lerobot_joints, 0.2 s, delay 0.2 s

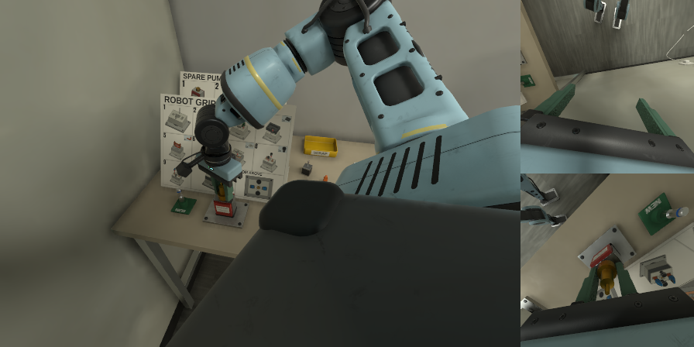R joints -25 132 25 111 107 -53 136, 454 -346 92, 0 0 -100, 100 -6 0, 32. L joints 169 17 -129 106 140 -67 59, 424 85 294, 0 0 -100, 0 100 0, 110. Torso joints 433. Base. Head -56 42. Camera 146 -69 530, 41 -61 -67, -83 -56 0
{"right_j1.pos": -25.2, "right_j2.pos": 132.0, "right_j3.pos": 24.8, "right_j4.pos": 111.4, "right_j5.pos": 106.7, "right_j6.pos": -52.5, "right_j7.pos": 136.0, "right_grip.pos": 29, "left_j1.pos": 168.5, "left_j2.pos": 16.8, "left_j3.pos": -129.4, "left_j4.pos": 106.1, "left_j5.pos": 139.7, "left_j6.pos": -66.8, "left_j7.pos": 59.4, "left_grip.pos": 100, "t1.pos": 433.1, "forward.pos": 0.0, "left.pos": 0.0, "turn_left.pos": 0.0, "pan.pos": -56.1, "tilt.pos": 42.4}

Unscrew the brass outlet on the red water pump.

{"right_j1.pos": -27.8, "right_j2.pos": 128.9, "right_j3.pos": 29.4, "right_j4.pos": 111.2, "right_j5.pos": 104.0, "right_j6.pos": -56.2, "right_j7.pos": 88.2, "right_grip.pos": 23, "left_j1.pos": 168.5, "left_j2.pos": 16.8, "left_j3.pos": -129.4, "left_j4.pos": 106.2, "left_j5.pos": 139.6, "left_j6.pos": -66.8, "left_j7.pos": 59.4, "left_grip.pos": 100, "t1.pos": 433.1, "forward.pos": 0.0, "left.pos": 0.0, "turn_left.pos": 0.0, "pan.pos": -56.1, "tilt.pos": 42.4}
